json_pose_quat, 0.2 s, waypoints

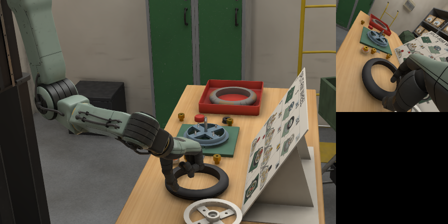R 504 23 62, 5 14 -99, 27 95 15, 26, tips 19 25 149, 19 88 150, 8 52 89, -13 49 80. Camera 1049 -1080 804, -42 81 -41, 89 45 -5
{"arm": {"position": [0.504, 0.023, 0.062], "rotation": [0.013, 0.137, 0.988, 0.074], "gripper": 0.026, "thumb": [0.019, 0.025, 0.149], "index": [0.019, 0.088, 0.150], "middle": [0.008, 0.052, 0.089], "ring": [-0.013, 0.049, 0.080]}}

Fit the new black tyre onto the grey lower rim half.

{"arm": {"position": [0.503, 0.020, 0.060], "rotation": [0.011, 0.134, 0.989, 0.067], "gripper": 0.027, "index": [0.020, 0.088, 0.151], "middle": [0.008, 0.053, 0.089], "ring": [-0.013, 0.049, 0.079]}}
